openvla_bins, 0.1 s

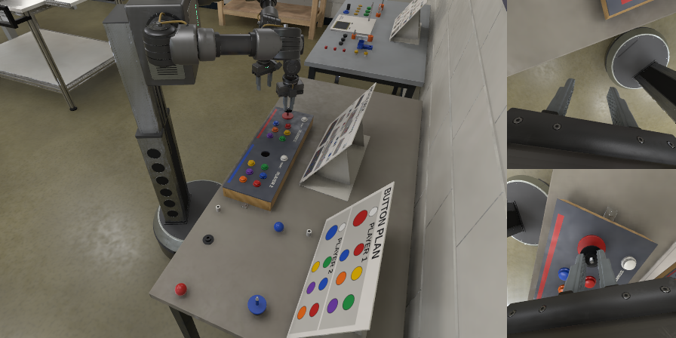R 158 -280 1418, 1 71 70, 97 -17 15, 19. L 52 -406 1530, 1 71 71, -83 40 -39, 52. Base. Camera 907, -1 -71 -70

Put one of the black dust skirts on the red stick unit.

128 131 132 128 128 128 0 128 128 128 128 128 128 120 128 128 128
